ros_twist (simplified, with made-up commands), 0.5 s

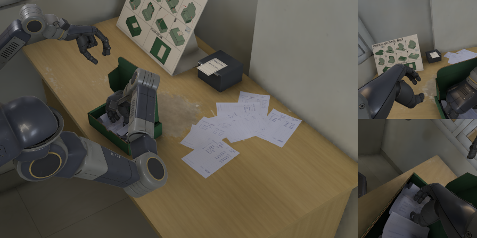R 488 34 18, 1 -1 -100, -3 100 -1, 30, tips 15 25 124, 24 70 125, 6 70 125, -10 40 66, -21 39 60. L 530 156 191, 18 -41 -89, -98 -6 -17, 32, tips 14 -24 124, 23 -72 125, 5 -70 125, -10 -40 62, -22 -39 56. Base. Camera -221 -884 1060, 54 51 -67, 68 -73 0

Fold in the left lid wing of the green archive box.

right_twist: {linear: {x: -0.001, y: 0.000, z: 0.011}, angular: {x: 0.00, y: 0.00, z: 0.00}}
right_gripper: {position: 0.036}
right_thumb: {thumb_x: 0.000, thumb_y: 0.000, thumb_z: 0.000}
right_index: {index_x: -0.002, index_y: -0.002, index_z: 0.000}
right_middle: {middle_x: 0.000, middle_y: 0.000, middle_z: 0.000}
right_ring: {ring_x: 0.000, ring_y: 0.000, ring_z: 0.000}
right_little: {little_x: 0.000, little_y: 0.000, little_z: 0.000}
left_twist: {linear: {x: 0.004, y: -0.003, z: -0.005}, angular: {x: 0.00, y: 0.00, z: -0.02}}
left_gripper: {position: 0.034}
left_thumb: {thumb_x: 0.002, thumb_y: 0.002, thumb_z: -0.001}
left_index: {index_x: 0.000, index_y: 0.000, index_z: 0.000}
left_middle: {middle_x: 0.000, middle_y: 0.000, middle_z: 0.000}
left_ring: {ring_x: 0.000, ring_y: 0.000, ring_z: 0.005}
left_little: {little_x: 0.000, little_y: 0.000, little_z: 0.003}
cmd_vel: {linear: {x: 0.000, y: 0.000}, angular: {z: 0.000}}
